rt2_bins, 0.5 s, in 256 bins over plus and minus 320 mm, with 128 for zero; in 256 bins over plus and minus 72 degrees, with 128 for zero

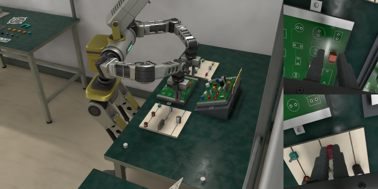R 410 -118 868, 0 0 -100, 97 -25 0, 9. L 443 137 869, 0 0 -100, 98 -20 0, 24. Base. Camera 628 -1536 1936, -23 78 -59, 97 25 -5

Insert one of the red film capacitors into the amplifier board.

0 106 165 119 128 128 131 255 158 168 119 128 128 128 200 128 128 128
